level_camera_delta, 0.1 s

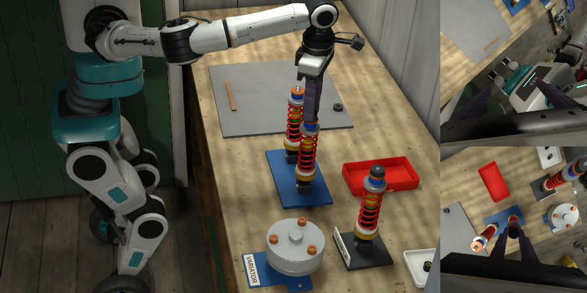R 209 861 1220, 0 100 0, -40 0 -92, 29. L -125 657 1784, -22 91 -36, -36 -42 -83, 128. Base. Camera 1124, 0 62 78, 100 1 0

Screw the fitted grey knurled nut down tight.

R501500500500536500490 L500500500 B500500500
